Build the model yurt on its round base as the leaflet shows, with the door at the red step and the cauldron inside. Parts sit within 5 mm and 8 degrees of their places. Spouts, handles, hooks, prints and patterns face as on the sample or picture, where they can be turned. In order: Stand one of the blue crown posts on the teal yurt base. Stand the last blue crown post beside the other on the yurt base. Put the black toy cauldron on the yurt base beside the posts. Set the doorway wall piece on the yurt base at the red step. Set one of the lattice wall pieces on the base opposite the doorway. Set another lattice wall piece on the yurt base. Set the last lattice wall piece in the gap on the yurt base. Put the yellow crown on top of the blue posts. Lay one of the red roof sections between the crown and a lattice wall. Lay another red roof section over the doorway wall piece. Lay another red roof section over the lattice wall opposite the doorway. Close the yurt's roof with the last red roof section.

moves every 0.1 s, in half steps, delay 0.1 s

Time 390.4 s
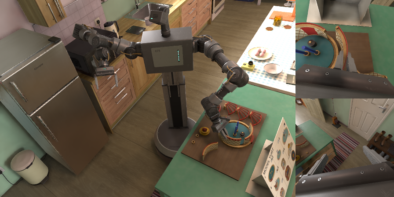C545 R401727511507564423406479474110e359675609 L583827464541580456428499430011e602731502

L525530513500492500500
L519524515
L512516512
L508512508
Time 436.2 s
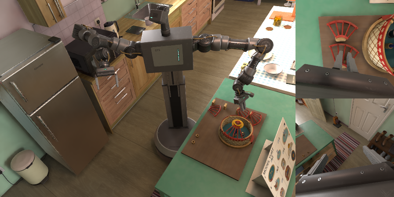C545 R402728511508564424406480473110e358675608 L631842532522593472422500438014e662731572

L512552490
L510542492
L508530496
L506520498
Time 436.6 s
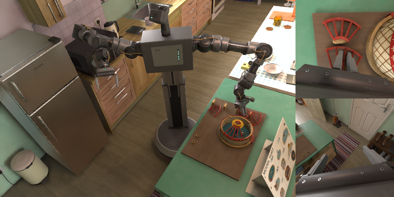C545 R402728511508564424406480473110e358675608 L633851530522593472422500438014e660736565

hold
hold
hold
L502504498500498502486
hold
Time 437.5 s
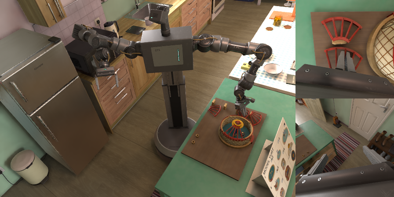C545 R401728511508564424406480473110e358675608 L633853530522593472422500438004e660737564

L502472498
L502450500
L502430496500498500500
L502416490
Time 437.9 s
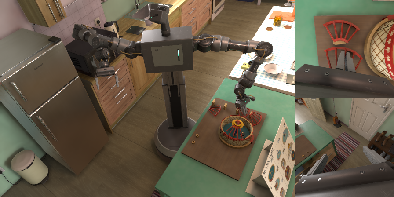C545 R402728511508564424406480473110e358675608 L633846530522593472422499438004e661734569

L499414476502494500500
L496420458502490500500
L493428436502486500500
L491442418502484500500
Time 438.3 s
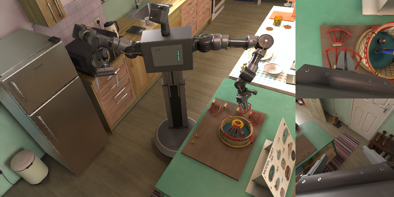C545 R402728511508564424406480473110e358675608 L632828525522593472424499435004e663728574

L488456404502482498500
R504500496 L484470397500480498500e457498374
L480484395500478500500e447492372
L480500393500478500500e437488372
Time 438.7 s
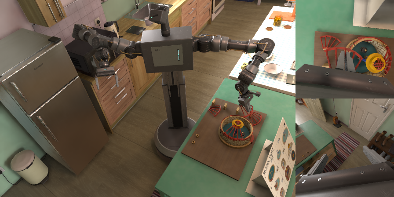C545 R402728511508564424406480473110e358675608 L629817507526593476433499426004e658728557

L482514397500480500500e429488381
L484528403500482500500
L487536420500486500500
L490544444500490500500
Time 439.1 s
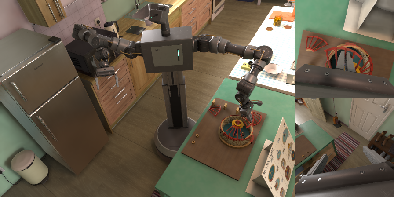C545 R401728511508564424406480473110e358675608 L625818486530593480444500417004e647727536

L495538468500494500500
L500528488
L502518498
hold
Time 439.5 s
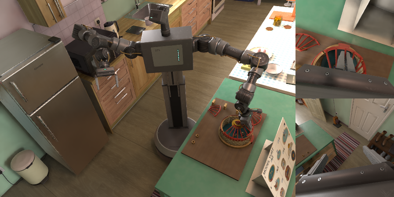C545 R402728511508564424406480473110e358675608 L623825478531593482449500414004e641730529

hold
L502506498
hold
hold
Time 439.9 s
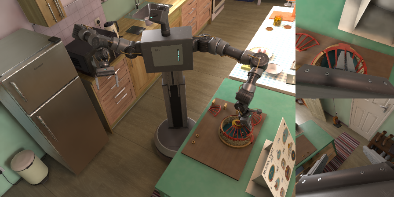C545 R402728511508564424406480473110e358675608 L623825479531593482448500414004e641731529

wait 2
L504508498
L506512496500500502500
L504514496
L502516498
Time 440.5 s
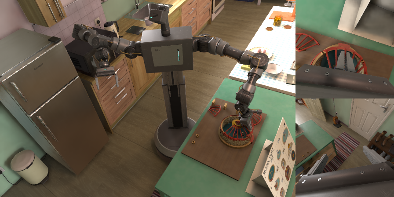C545 R402728511508564424406480473110e358675608 L623826478530593482448500414004e641731529

L500516500
L498514502
L498512502
L500514500
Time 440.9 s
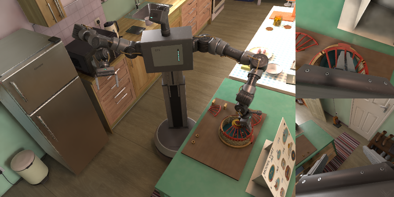C545 R402728511508564424406480473110e358675608 L623828479530594482448500414004e641732529

L502516498
L502516498
hold
R506502498500500500500 L504504498
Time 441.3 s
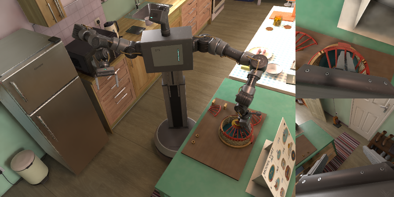C545 R402728511508564424406480473110e358675608 L623830479530594481448500414004e640733528

L504504498
hold
hold
L502504500
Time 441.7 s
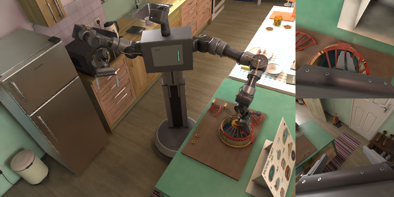C545 R402728511509564424406480472110e358675608 L623830478530594482448500414004e640733528

hold
L502504500500500500510
hold
hold
hold
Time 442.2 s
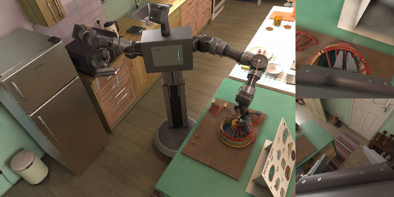C545 R402728511509564424406480472110e358675608 L623830479530593481448500414014e640733528

hold
L500498500
L498490502
L496480502
L494474502
